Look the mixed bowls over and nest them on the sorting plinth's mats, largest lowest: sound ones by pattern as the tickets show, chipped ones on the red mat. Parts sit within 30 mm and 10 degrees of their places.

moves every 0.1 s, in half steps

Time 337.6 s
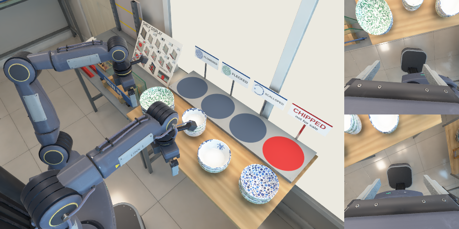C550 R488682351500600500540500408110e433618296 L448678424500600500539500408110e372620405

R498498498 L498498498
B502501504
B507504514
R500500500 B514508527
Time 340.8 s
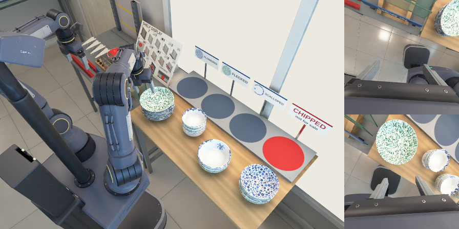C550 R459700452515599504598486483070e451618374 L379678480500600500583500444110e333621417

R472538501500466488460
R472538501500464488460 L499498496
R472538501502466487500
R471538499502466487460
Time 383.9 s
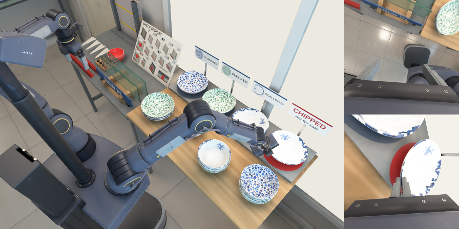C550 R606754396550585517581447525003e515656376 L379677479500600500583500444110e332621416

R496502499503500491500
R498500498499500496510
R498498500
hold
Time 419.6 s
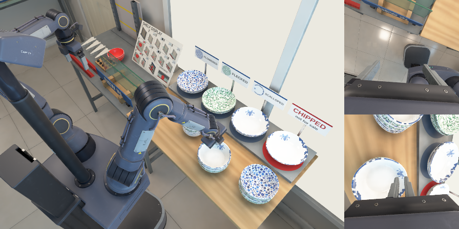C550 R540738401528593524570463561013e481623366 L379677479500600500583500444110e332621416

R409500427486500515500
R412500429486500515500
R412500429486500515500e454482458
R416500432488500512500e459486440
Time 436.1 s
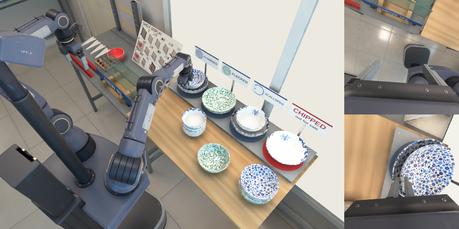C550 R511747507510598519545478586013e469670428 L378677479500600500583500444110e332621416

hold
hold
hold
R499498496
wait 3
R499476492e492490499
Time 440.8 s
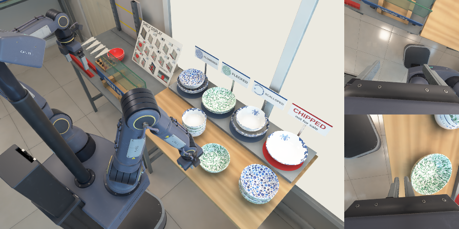C550 R513747378515598512573481565013e473619355 L379677479500600500583500444110e332621416

R527500503
R542508505500502502500
R548522506
R540534507
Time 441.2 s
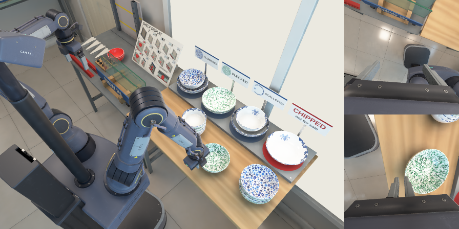C550 R521749379514598512574482564013e480622359 L379677479500600500583500444110e332621416

R523538506
R511534504
R504528501
R500518502
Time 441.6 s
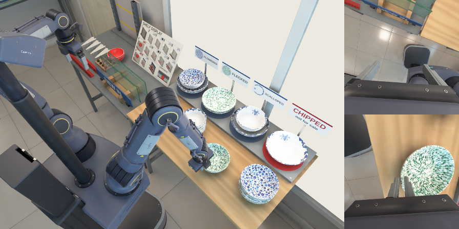C550 R524757380514598512574482564013e489627363 L379677479500600500583500444110e332621416

R500508500
R500502500
hold
hold
R500498498500500500488
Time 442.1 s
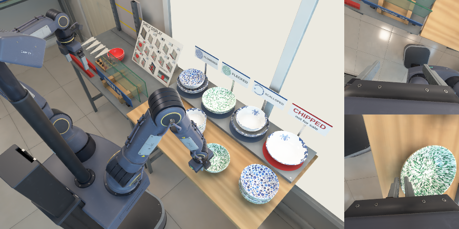C550 R525758380514598512574482565013e490628363 L379677479500600500583500444110e332621416

hold
hold
hold
R498498498502500498500
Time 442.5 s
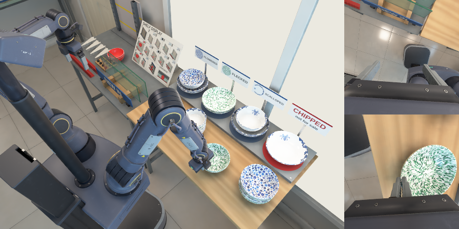C550 R525758380514598512574481564003e490628363 L379677479500600500583500444110e332621416

R498488498504500497500
R498472498503500495500
R500450500503500495500
R498434500
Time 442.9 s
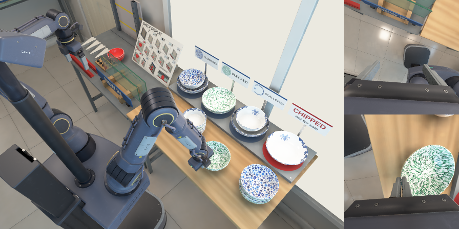C550 R525751380516598514574479564004e485624360 L379677479500600500583500444110e332621416

R500436500e442472472
R500450500e457480475
R500472500e477490484
hold
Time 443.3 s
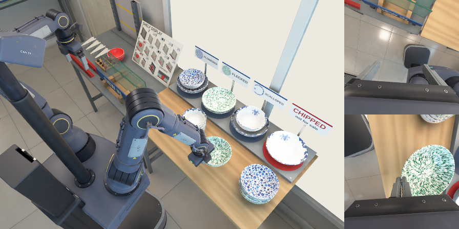C550 R524743380516598514574479564004e476620356 L379677479500600500583500444110e332621416

R500496498
hold
R500492500504500497500
R501476504
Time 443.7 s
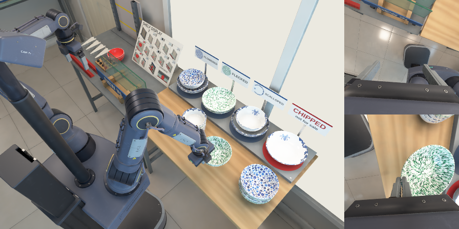C550 R525742380516598515574478564004e475620355 L379677479500600500583500444110e332621416

R500458510
R504444536
R511442561
R517454584501500496500e486498547
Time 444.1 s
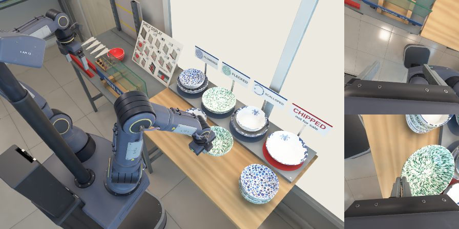C550 R526731390516598515574478564004e470618352 L379677479500600500583500444110e332621416

R518470598e492504577
R517480607502498498500e500510587
R517488605e505516584
R519494604e507522584
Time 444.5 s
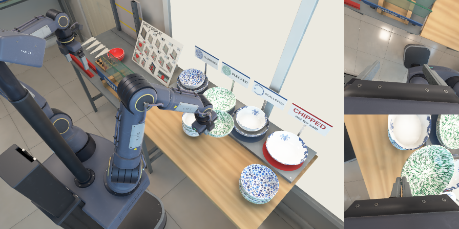C550 R530728413516598514573478564004e470620370 L379677479500600500583500444110e332621416

R519498606
R519496604
R519496602
R519496604
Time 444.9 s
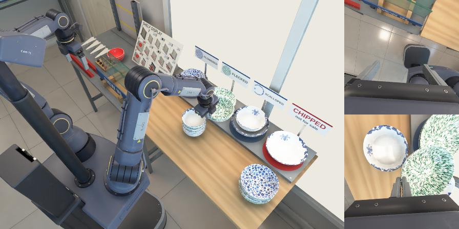C550 R534728436516598514573479565004e471626388 L379677479500600500583500444110e332621416

R519500604e507546574
R519504606
R521512602
R519524594
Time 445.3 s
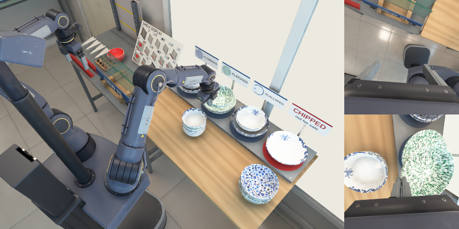C550 R539731459516598514573479565004e474638403 L379677479500600500583500444110e332621416

R517536584
R513546559
R508550531
R504542511e504532524
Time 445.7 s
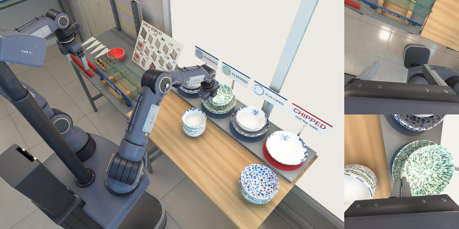C550 R541742471516598515573478564004e479650413 L379677479500600500583500444110e332621416

R502530502e501520516
R502516498
R501506496502500498510
R500500498502500498509
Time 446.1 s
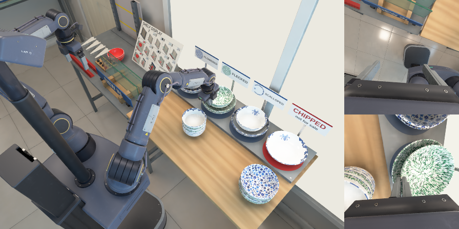C550 R541746471516598515573478564004e479653416 L379677479500600500583500444110e332621416

R500498498
hold
hold
hold
hold
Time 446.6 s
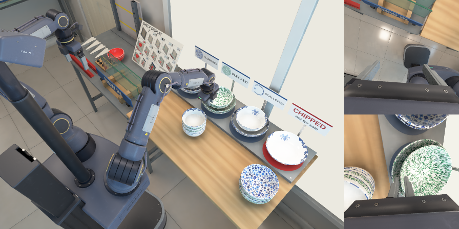C550 R541746471517597515573477564013e478653415 L378677479500600500583500444110e332621416

hold
R495478495
R493458485
R497458452
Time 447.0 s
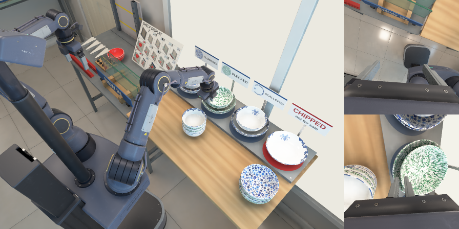C550 R540741469518597516573477564013e477650414 L378677479500600500583500444110e332621416

R505470414
R511480392498502502500
R512486388
R514492386498502500500e508458444
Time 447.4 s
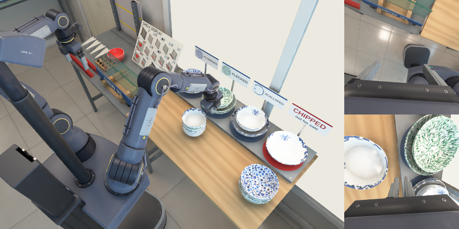C550 R543737446517597515574478564013e478638402 L379677479500600500583500444110e332621416

R514494386498502500500e508462444
R512496386498504502500e512468441
R512496386e513472439
R512494386
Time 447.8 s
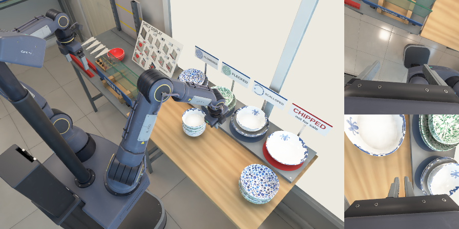C550 R545736422516598514575479562013e480631388 L379677479500600500583500444110e332621416

R514494386500502500500
R514496386498504500500
R512496388
R512494388498502502500
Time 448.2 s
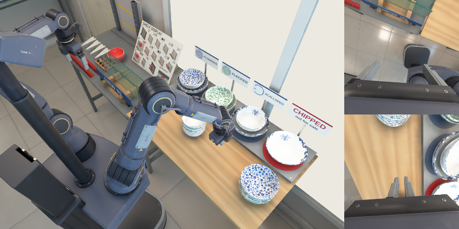C550 R548735398516598513576479561013e483626373 L379677479500600500583500444110e332621416

R512494388498504502500e506490446
R513494384e505492448
R512496388500502500500e505494450
R512496386500502500500
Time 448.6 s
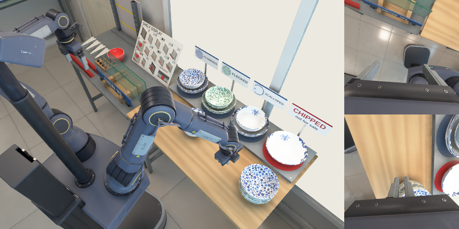C550 R551735376516598512578480560013e484624361 L379677479500600500583500444110e332621416

R511494390498502500500
R512494388498502500500
R513496394
R511496413500502500500
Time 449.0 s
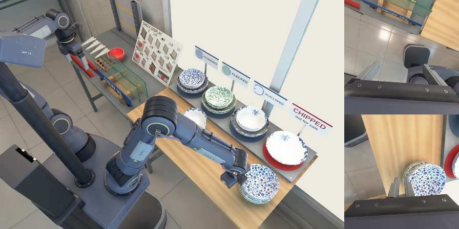C550 R554734350515598512579481559013e486624353 L379677479500600500583500444110e332621416

R507496436
R502496465
R500498488
hold
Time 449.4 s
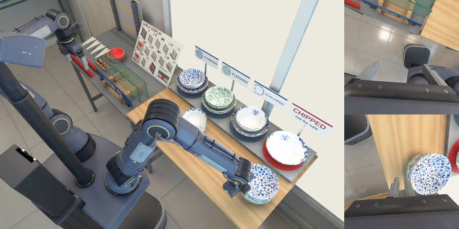C550 R555733343515598512579481558013e487625350 L379677479500600500583500444110e332621416

hold
R516500499
R536504499498502500500
R547516502
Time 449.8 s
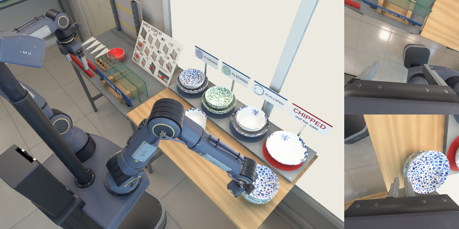C550 R560734343515598511579481558013e491627352 L379677479500600500583500444110e332621416

R545528504
R531536502
R515538503e531526517
R504530501
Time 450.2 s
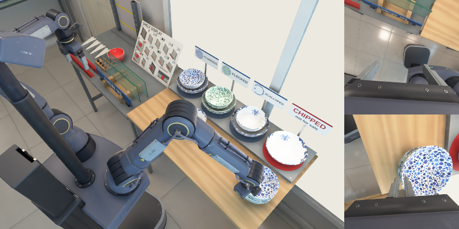C550 R566742344515598511579482558013e500633357 L379677479500600500583500444110e332621416

R502522502
R500512500
R500506500
hold
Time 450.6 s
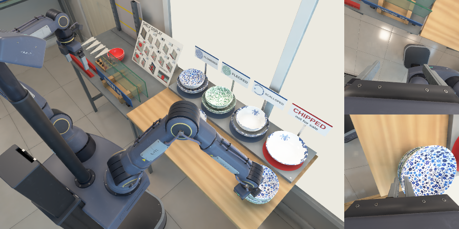C550 R566745345515598511579481558013e502635357 L379677479500600500583500444110e332621416

hold
R498498498500500500488
hold
hold
hold
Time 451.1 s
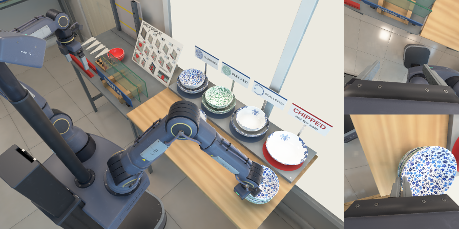C550 R566745345515598511579482558005e502635357 L379677479500600500583500444110e332621416

R498496498
R498486498504502497500
R498472498505502495500
R500450498
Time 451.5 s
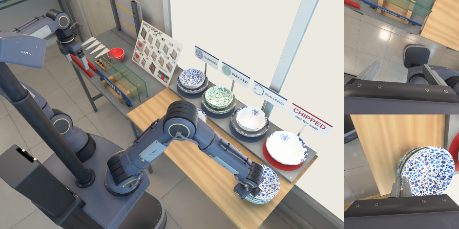C550 R566742344516598512579480557005e500634356 L379677479500600500583500444110e332621416

R500434500501500496500
R500432502
R498446500
R498470500
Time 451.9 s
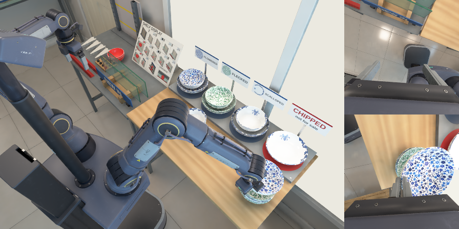C550 R566730345517598512579479557005e493629354 L379677479500600500583500444110e332621416

hold
hold
R498496498504500497500
hold
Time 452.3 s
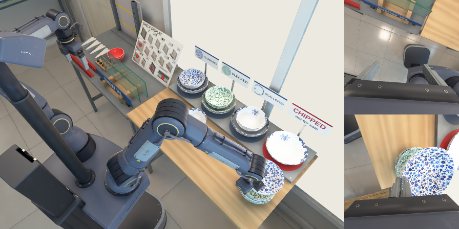C550 R566730345517598513579479557005e493629354 L379677479500600500583500444110e332621416

R498494498
hold
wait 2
R498494500501500496500
hold
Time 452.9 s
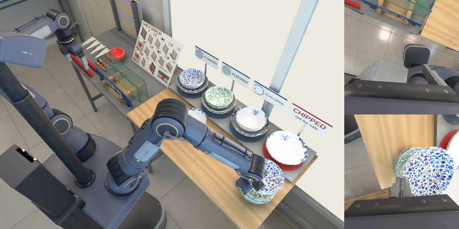C550 R566729345518597513579478557005e493628353 L379677479500600500583500444110e332621416

hold
hold
R491496520
R482494544502498498500
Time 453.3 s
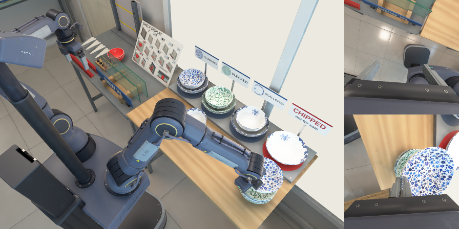C550 R565729348518597513579478557005e492628353 L379677479500600500583500444110e332621416

R472492570502494498500e477486516
R467492585502494500500e475486519
R463494598502492500500e472486515
R461494601502492498500e474488513
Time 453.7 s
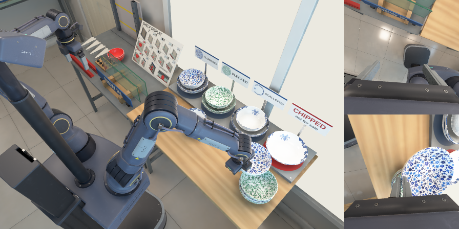C550 R559729367517598513576478561005e486625357 L379677479500600500583500444110e332621416

R460492603502492498500e476490514
R460492603502492500500e479492520
R461492601504490499500e482496526
R463492600504490497500e485498529
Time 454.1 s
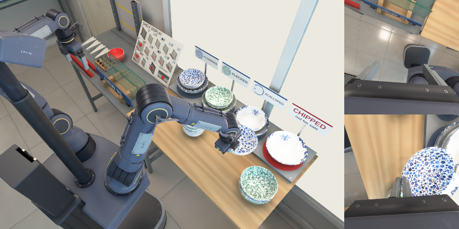C550 R550728389516598515572478566005e482623363 L379677479500600500583500444110e332621416

R463492600502492498500e486500533
R461494601502490500500e487502539
R462494603502490500500e487506543
R462492604502490498500e486506547
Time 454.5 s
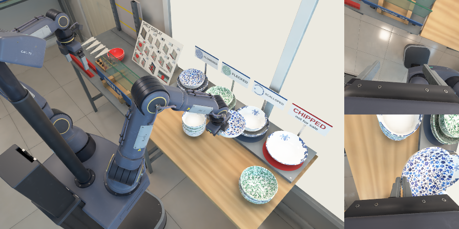C550 R543728411515598515568479571005e478623372 L379677479500600500583500444110e332621416

R462492604502490498500e487510549
R464492602504490497500
R465494598504490499500
R464492602504488499500
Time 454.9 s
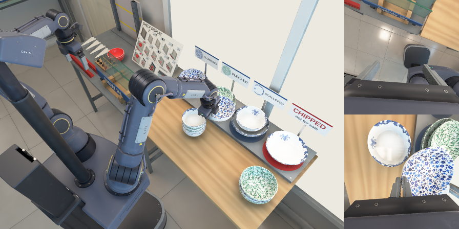C550 R535727434513598517562478576005e475626383 L379677479500600500583500444110e332621416

R466494602502490498500
R464492604502490498500
R464492602502490498500e483528562
R463492600504490499500e482532560
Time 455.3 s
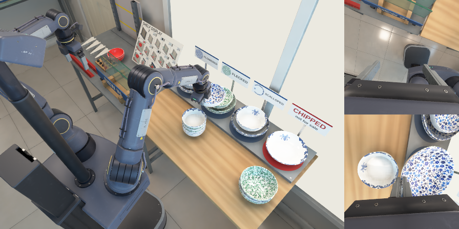C550 R527726457512598517556479580005e472631395 L379677479500600500583500444110e332621416

R464494602504490499500e486536559
R465494600504492497500
R464494602504492497500
R464494602504492499500
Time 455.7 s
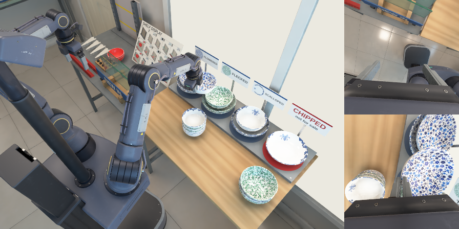C550 R519726479511598519551478583005e469639407 L378677479500600500583500444110e332621416

R466500602502492500500
R467508599502494498500
R468520593504494497500
R473532584504494499500
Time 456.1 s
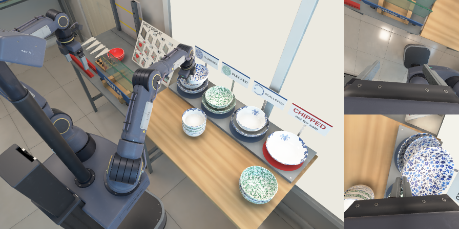C550 R512730500510598519546479586005e469654420 L378677479500600500583500444110e332621416

R481546560504496499500
R490552534
R497542515
R499530504
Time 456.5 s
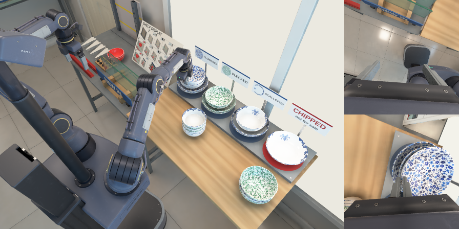C550 R510741507510598519545478586005e470667427 L378677479500600500583500444110e332621416

R500514500
R500506498500500500510
R502502498500500500508
hold
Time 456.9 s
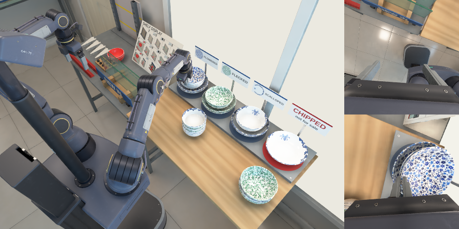C550 R510743508510598519545479587005e470669427 L378677479500600500583500444110e332621416

hold
hold
hold
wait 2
R499498496
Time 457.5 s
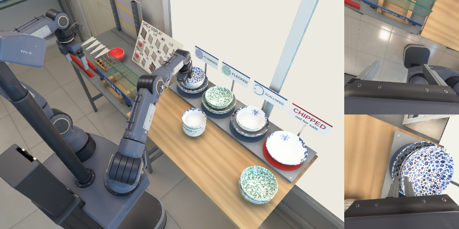C550 R510743508510598519545478586013e470668427 L378677479500600500583500444110e332621416

R499494496
R497476492
R497460484
R508462452500502500500e487440474
